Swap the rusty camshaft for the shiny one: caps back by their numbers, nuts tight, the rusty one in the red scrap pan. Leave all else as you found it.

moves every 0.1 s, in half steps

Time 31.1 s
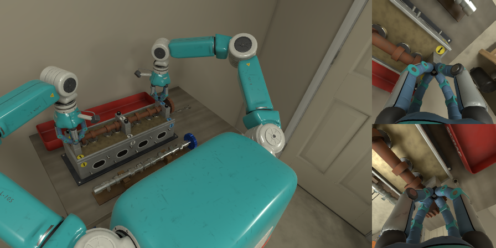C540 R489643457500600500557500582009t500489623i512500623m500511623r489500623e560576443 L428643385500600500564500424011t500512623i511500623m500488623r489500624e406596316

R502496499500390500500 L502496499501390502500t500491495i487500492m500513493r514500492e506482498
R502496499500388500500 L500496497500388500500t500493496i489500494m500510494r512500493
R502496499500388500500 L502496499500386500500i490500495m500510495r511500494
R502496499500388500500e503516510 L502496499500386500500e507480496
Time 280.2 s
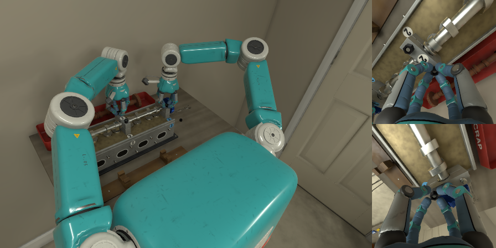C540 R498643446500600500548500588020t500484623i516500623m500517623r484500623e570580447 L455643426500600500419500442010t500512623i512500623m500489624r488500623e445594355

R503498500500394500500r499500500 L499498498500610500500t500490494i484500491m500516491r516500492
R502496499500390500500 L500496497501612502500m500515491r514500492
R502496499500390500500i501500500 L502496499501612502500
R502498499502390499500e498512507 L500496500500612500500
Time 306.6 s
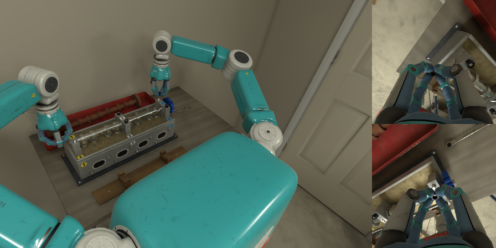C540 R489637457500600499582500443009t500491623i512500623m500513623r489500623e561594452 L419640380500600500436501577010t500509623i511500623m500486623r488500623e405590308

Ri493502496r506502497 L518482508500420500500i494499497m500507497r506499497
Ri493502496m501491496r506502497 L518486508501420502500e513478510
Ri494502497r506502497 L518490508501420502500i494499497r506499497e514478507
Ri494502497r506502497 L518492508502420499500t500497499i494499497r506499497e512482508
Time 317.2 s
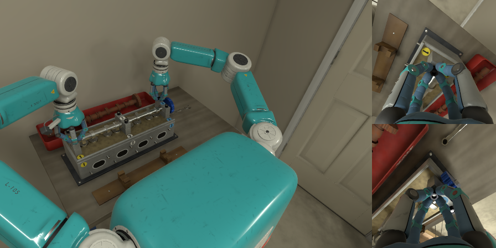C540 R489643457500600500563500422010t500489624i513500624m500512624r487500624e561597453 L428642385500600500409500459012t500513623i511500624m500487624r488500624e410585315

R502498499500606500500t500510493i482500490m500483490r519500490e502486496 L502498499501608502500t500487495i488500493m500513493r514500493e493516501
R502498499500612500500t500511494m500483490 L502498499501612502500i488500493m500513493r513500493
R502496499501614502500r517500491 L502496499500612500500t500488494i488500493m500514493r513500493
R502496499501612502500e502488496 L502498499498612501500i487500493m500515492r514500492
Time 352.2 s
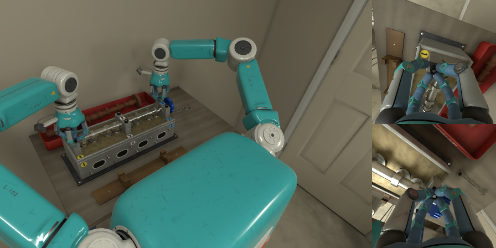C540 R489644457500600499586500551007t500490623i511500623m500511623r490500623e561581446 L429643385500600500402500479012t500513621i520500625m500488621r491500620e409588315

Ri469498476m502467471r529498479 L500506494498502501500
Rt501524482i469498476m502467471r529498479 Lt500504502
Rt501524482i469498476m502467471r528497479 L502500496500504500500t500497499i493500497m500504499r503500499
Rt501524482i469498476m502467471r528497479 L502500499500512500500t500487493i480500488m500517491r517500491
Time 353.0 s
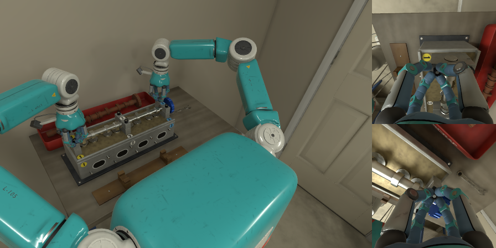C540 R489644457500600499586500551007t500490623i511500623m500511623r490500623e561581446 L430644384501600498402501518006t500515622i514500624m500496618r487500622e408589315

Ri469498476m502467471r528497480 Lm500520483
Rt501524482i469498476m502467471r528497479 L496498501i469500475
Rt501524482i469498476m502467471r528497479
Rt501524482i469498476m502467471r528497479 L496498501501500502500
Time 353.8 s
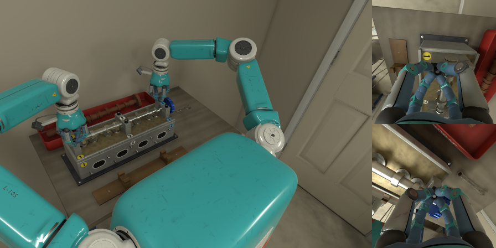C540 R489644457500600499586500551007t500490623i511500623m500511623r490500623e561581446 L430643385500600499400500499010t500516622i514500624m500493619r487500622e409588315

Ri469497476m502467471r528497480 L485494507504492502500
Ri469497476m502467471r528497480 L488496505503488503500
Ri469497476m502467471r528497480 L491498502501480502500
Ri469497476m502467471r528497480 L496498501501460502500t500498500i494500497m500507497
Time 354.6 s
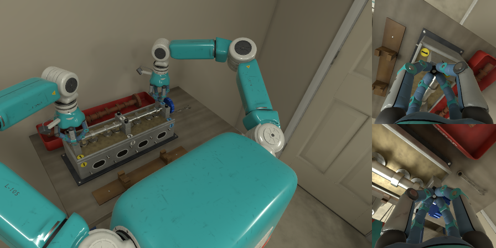C540 R489644457500600499586500551007t500490623i511500623m500511623r490500623e561581446 L429643386500600500408500460011t500514622i514500623m500490621r486500622e410587315

Rt501524482i469497476m502467471r528497480 Li495500498m500512494
Rt501524482i469497476m502467471r528497480 L496496498501498502500t500501501i497500499m500501500r499500501
Rt501524482i469497476m502467471r528497480 L494498500501500502500t500498501i499500500m500497502r502500501
Rt501524482i469497476m502467471r528497480 L494498500501502502500t500497501i500500499m500496502
Rt501524482i469497476m502467471r528497480 L497498500500502500500t500496501i499500500r504500501
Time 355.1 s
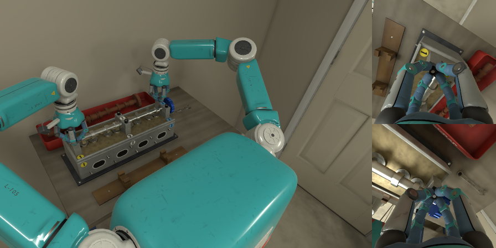C540 R489644457500600499586500551007t500490623i511500623m500511623r490500623e561581446 L428643386499600500408499461013t500513623i515500624m500487623r487500623e410587315

Rt501524482i469497476m502467471r528497480 L500498500500504500500t500495500m500498500r504500500
Rt501524482i469497476m502467471r528497480 L502498499500516500500t500495500i499500500m500499500r505500500
Rt501524482i469497476m502467471r528497480 L502500499501534502500t500499500r506500500
Rt501524482i469497476m502467471r528497480 L502500499500560500500t500497498i495500498m500503499r504500498
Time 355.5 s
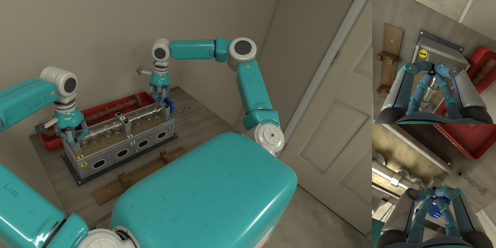C540 R489644457500600499586500551007t500490623i511500623m500511623r490500623e561581446 L428643386499600501404499474012t500510624i515500624m500485623r490500624e409588315

Rt501524482i469497476m502467471r528497480 L503500497500586500500t500488492i482500490m500517491r516500489
Rt501524482i469497476m502467471r528497480 L503500497500602500500t500480486i471500480m500528482r527500479
Rt501524482i469497476m502467471r528497480 L502500496500606500500t500477483i467500474m500531476r531500473
Rt501524482i469497476m502467471r528497480 L500498494498606501500t500479485i468500475m500530477r530500475
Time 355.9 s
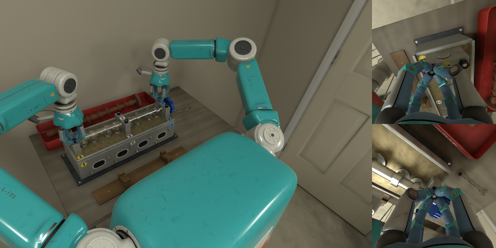C540 R489644457500600499586500551007t500490623i511500623m500511623r490500623e561581446 L428643386500600501409500542006t500508622i513500622m500488622r493500622e408591315

Rt501524482i469497476m502467471r528497480 L498498494498608501500i468500476
Rt501524482i469497476m502467471r528497480 L498498494498608501500r529500476
Rt501524482i469497476m502467471r527497480 L495498494498606501500
Rt501524482i469497476m502467471r527497480 L493498495500606500500
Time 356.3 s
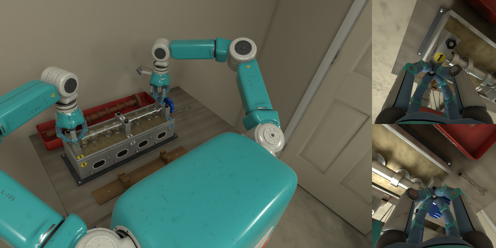C540 R489644457500600499586501551007t500490623i511500623m500511623r490500623e561581446 L429643386501600500466500594006t500507622i513500622m500488622r493500622e407595316

Rt501524482i469497476m502467471r527497481 L493498495500606500500e496510498
Rt501524482i469497476m502467471r527497481 L492498497501606502500
Rt501524482i469497476m502467471r527497481 L490498498500606503500
Rt501524482i469497476m502467471r527497481 L490498498501606502500
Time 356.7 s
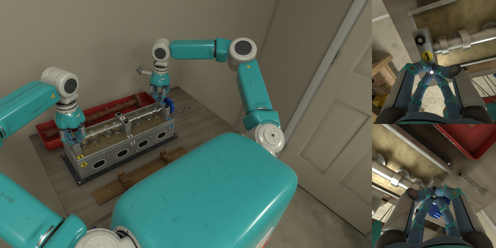C540 R489644457500600499586501551007t500490623i511500623m500511623r490500623e561581446 L429643385501600500543500590006t500508622i513500622m500488622r493500622e406598317

Rt501524482i469497476m502467471r527497481 L489498499500604500500
Rt501524482i469497476m502467471r527497481 L489498502500606500500
Rt501524482i469497476m502467471r527497481 L490498503501606502500
Rt501524482i469497476m502467471r527497481 L490498503501606502500
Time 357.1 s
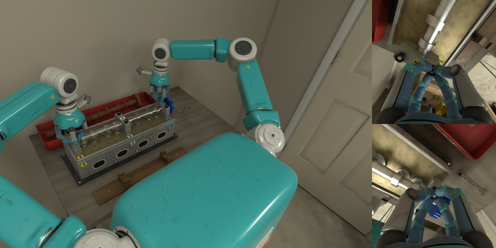C540 R489644457500600499586500551007t500490623i511500623m500511623r490500623e561581446 L429643385501600499594499533006t500508622i513500622m500488622r493500622e405601317

Rt501524482i469497476m502467471r527497481 L491498505501604502500
Rt501524482i469497476m502467471r527497481 L492498507501598502500e500506503
Rt501524482i469497476m502467471r527497481 L494498508501588502500e501504504
Rt501524482i469497476m502467471r527497481 L494498508501572502500e500506503
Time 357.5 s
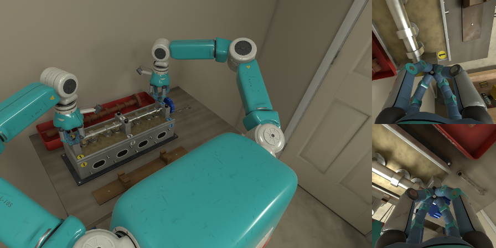C540 R489644457500600500586500551007t500490623i511500623m500511623r490500623e561581446 L428643384500600499593499463006t500508622i513500622m500489621r493500622e405603318

Rt501524482i469497476m502467471r527497481 L497498508500556500500m501528479e501504504
Rt501524482i469497476m502467471r527497481 L497498508501548502500
Rt501524482i469497476m502467471r527497481 L498498507501546502500
Rt501524482i469497476m502467471r527497481 L499498508501546502500
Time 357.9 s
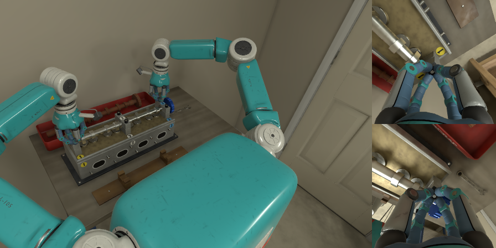C540 R489644457500600499586500551007t500490623i511500623m500511623r490500623e561581446 L428643384500600499572499430006t500508622i513500622m500489621r493500622e405604318

Rt501524482i469497476m502467471r527497481 L499498508500546500500i468501476m501528478r528501476
Rt501524482i469497476m502467471r527497481 L499498508500546500500i468501476m501528478r528501476
Rt501524482i469497476m503467471r527497481 L501498507501546502500i468501476m501527478r528501476
Rt501524482i469497476m503467471r527497481 L501498507503546500500i468501476m501527479r528501476
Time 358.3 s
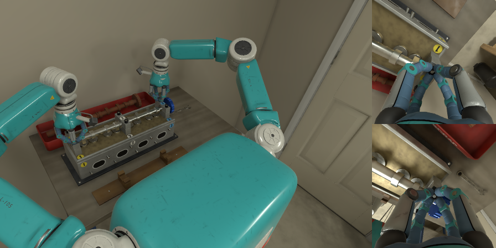C540 R489644457500600499586500551007t500490623i511500623m500511623r490500623e561581446 L428643385500600498544499410006t500508622i513500622m500489621r493500622e405605318

Rt501524482i469497476m503467471r527497481 L502498506503546500500i468501476m502527479r528501477
Rt501524482i469497476m503467471r527497482 L502498506501538502500i468501476m502527479r527501477
Rt501524482i469497476m503467471r527497482 L502500506500526500500i468501476m502527479r527501477
Rt501524482i469497476m503467471r527497482 L504500505500518500500t501478484i467501476m502527479r527501477
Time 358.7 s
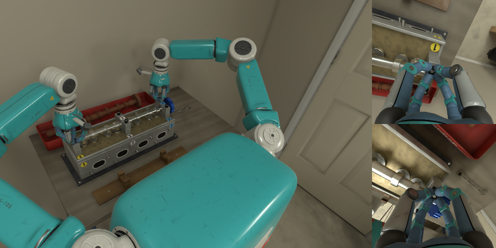C540 R489644457500600499586500551007t500490623i511500623m500511623r490500623e561581446 L427643385500600499519499402005t500508622i514500622m500490621r494500621e404606318

Rt501524482i469497476m503467471r527497481 L503498500500494500500i467502476m502526480r527502478
Rt501524482i469497476m503467471r527497481 Lt501478484i467502476m502526479r526502478
Rt501524482i469497476m503467471r527497482 Lt501478484i467502476m502527479r526502478
Rt501524482i469497476m503467471r527497482 Lt501479484i467502475m503527479r526502478
Rt501524482i469497476m503467471r527497482 Lt501479484i467502475m503527479r526502478
Rt501524482i469497476m503467471r527497482 L502498499500500500500t501478484i467502475m503527479r526502478
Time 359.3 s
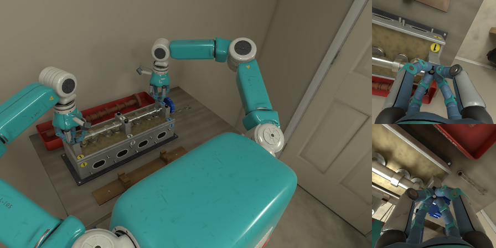C540 R489644457500600499586500551007t500490623i511500623m500511623r490500623e561581446 L427643385500600499522499402005t500508622i514500623m500489621r494500621e404606318

Rt501524482i469497476m503467471r526497482 Lt501479484i467502475m503527479r526502478
Rt501524482i469497476m503467471r526496482 Lt501479485i467502476m503527479r526502479
Rt501524482i469497476m503467471r526496482 Lt501479484i467502475m503527479r526502479
Rt501518488i477498484m502475481r520498488 Lt501484490i475502485m502520487r519502487
R502496499t500506497i492499496m501492495r506499497 L503496500501500502500t500495498i492501497m501506497r506501497
Rt500499500i501500500m500501500r499500500 L504496502503502503500t500501500i501500500m500499500r499500500
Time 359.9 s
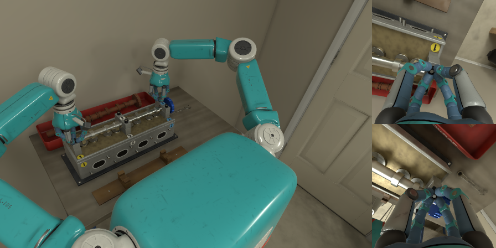C540 R489644457500600499586500551008t500490623i512500623m500511623r490500623e561581446 L427643385500600499522499402006t500508623i514500623m500489622r494500622e404606318

R503494500t500498500i502500500m500502500r498500500 L504496502t500502500i502500500m500498500r498500500
R503486500t500497500i503500500m500502500r497500500 L505496503501500502500t500503499i503500500m500497499r497500499
R502460499t500496499i503500499m500503499r495500499 L507494502t500505499i504500499m500496499r495500499
R507432496500496500500t500487499i512500499m500512500r486500499 L507494502t500511499i509500500m500490500r487500500
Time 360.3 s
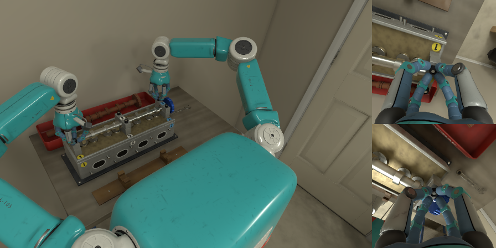C540 R489640457500600499586500551014t500486623i515500623m500514623r487500623e561580445 L428643385499600500522500402014t500513623i517500623m500486621r489500622e404605318

R527414485500484500500t500480500i520500500m500520500r480500500 L506494500t500512500i506500501m500492502r485500501
R550410470501468502500t500475500i526500500m500526500r474500500 L503494500t500508501i503500501r489500502
R579432453501448502500t500478500i524500500m500524500r476500500e580472492 Lt500502501r496500501
R599456444500434500500i516500500e598484495
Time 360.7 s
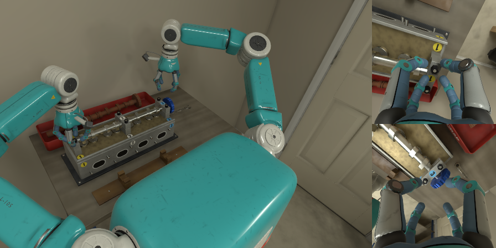C540 R499624451500600500572500570063t500461623i538500623m500537623r463500623e572574443 L428642386499600500522500402032t500524623i523500623m500478623r477500623e405605319

R604470440500430500500r491500500e602498496
R599474444500434500500e593506494 L502498499
R581478454500446497500
R559484465500460497500
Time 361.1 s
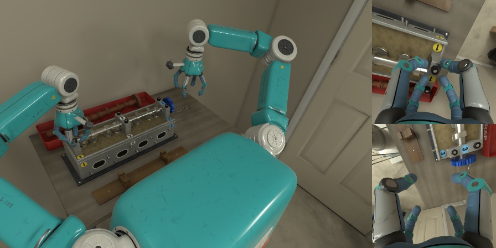C540 R520618440500600500532500595078t500454623i546500623m500546623r454500623e592574442 L429642386499600500522500402031t500523623i522500623m500478623r477500623e405605319

R531492481499480498500
hold
R502498499500500500500
R499498498
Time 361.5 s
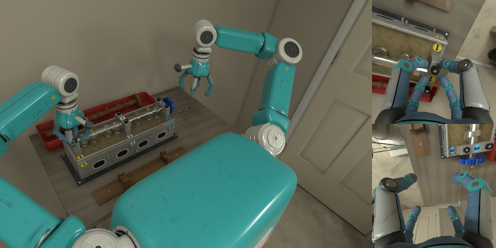C540 R524617438500600500523500597078t500454623i546500623m500546623r454500623e595575441 L428643386499600500522500402031t500523623i522500623m500478623r477500623e405605319

L502490499t500505500i505500500m500495500r495500500
L502468499t500513500i513500500m500486500r487500500e507468499
L502442496500498500500t500521500i521500500m500479500r479500500e512448495
L506420482500492500500t500519500i520500500m500480500r480500500e513438484
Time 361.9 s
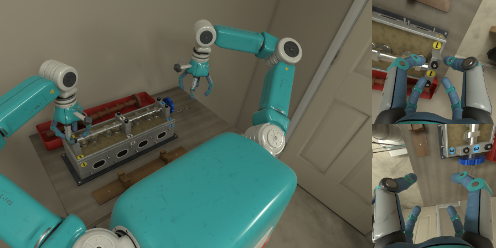C540 R523617438500600500523500597078t500454623i546500623m500546623r454500623e595575441 L428636385499600500522500402054t500534623i532500624m500467624r467500623e406599318

L510414465500480500500e511436470
L511428446500450500500e503448455
L514448430500426500500e496462440
L516464420502416499500e492470430
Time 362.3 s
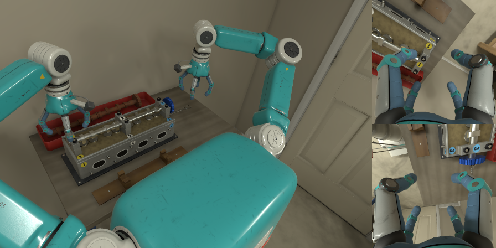C540 R523618438500600500523500597078t500454623i546500623m500546623r454500623e595575441 L431622375499600500553500415078t500546623i546500623m500454623r454500623e407588309

L517470419502420499500e496472427
L515478432500434500500
L511484451499452498500
L506490474499474498500
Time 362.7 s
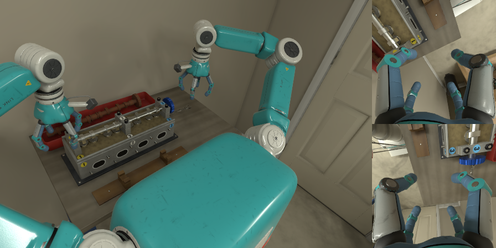C540 R523617437500600500523500597078t500454623i546500623m500546623r454500623e595575441 L433617360499600500587501450079t500546623i546500623m500454623r454500623e406583296

hold
hold
hold
hold
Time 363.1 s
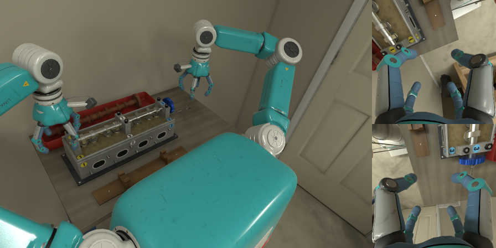C540 R523617438500600500523500597078t500454623i546500623m500546623r454500623e595575441 L434617359500600499589500454079t500546623i546500623m500454623r454500623e406583295

hold
hold
hold
hold
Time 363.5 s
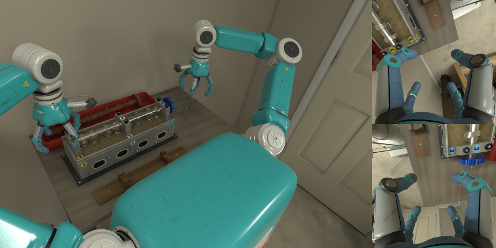C540 R523617438500600500523500597078t500454623i546500623m500546623r454500623e595575441 L434617359500600499589500454079t500546623i546500623m500454623r454500623e406583295

hold
hold
hold
hold
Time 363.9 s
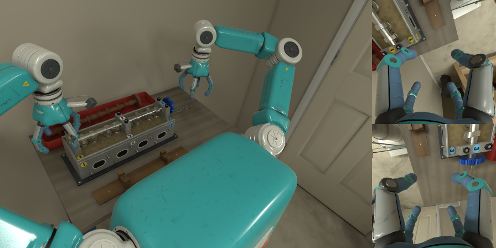C540 R523617438500600500523500597078t500454623i546500623m500546623r454500623e595575441 L434617359500600499589500454079t500546623i546500623m500454623r454500623e406583295

done
